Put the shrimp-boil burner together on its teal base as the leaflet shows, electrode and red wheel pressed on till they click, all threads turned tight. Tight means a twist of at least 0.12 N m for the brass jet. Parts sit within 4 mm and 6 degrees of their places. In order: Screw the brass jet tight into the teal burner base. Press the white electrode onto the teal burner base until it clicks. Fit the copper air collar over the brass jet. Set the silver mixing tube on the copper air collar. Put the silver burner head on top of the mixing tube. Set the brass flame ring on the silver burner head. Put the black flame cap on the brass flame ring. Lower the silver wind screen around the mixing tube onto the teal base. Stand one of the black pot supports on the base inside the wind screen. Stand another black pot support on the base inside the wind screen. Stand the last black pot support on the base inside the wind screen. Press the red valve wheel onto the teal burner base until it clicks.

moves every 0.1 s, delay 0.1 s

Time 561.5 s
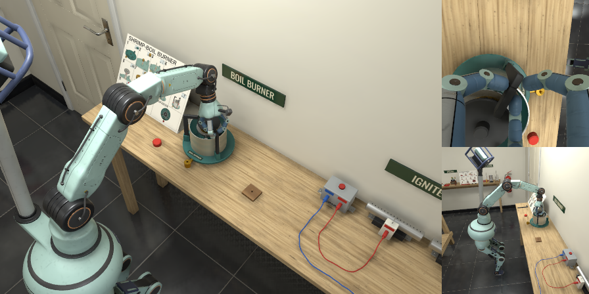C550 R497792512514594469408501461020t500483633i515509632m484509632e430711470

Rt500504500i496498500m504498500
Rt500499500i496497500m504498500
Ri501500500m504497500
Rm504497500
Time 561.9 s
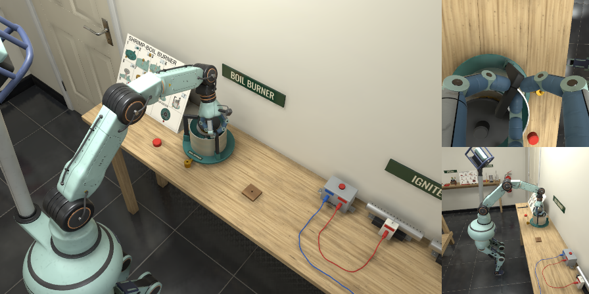C550 R497792512514594469408501461014t500483633i512507633m488507633e430711470

Rm504497500
Rt500502499i499499499m501499499
Rt500508495i490494494m507495493
Rt500514491i483490487m514491486
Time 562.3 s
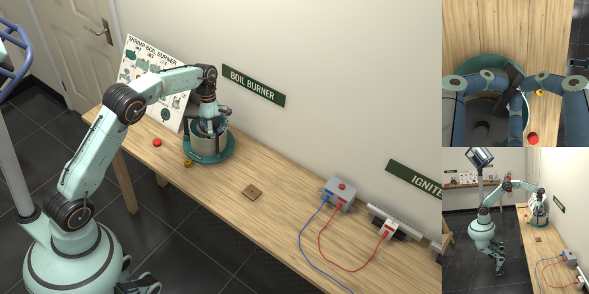C550 R497792512514594469408501461011t500484633i511507631m491506632e430711470

Rt500517488i481489484m519488481
Ri487489488
Ri488488489m518487482
Rt500516490i486488486
hold
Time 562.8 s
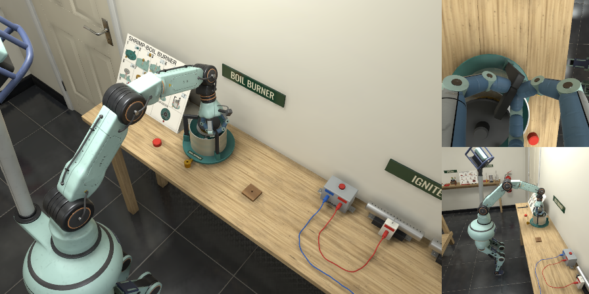C550 R497793512514594468408501461006t500485632i505507630m493506632e431711470

hold
hold
hold
R500494500
R500487500
